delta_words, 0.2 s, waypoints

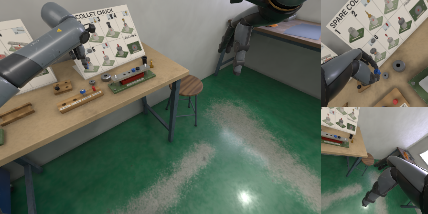R 190 184 356, 0 100 0, 7 0 100, 96, tips 17 -13 122, 29 106 123, 6 107 125, -18 107 121. L -351 335 589, 6 99 -9, 52 -10 -85, 4, tips 17 -32 123, 25 -63 124, 6 -44 67, -13 -42 60. Base. Camera 454, 0 73 69, 100 0 0

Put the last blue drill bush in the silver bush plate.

R right 1 near 1 tipaway 0 L right 104 away 13 tipnear 1 ccw 1 tipright 1 close 4t501496499i500504498m500500500r500500500 B500500500
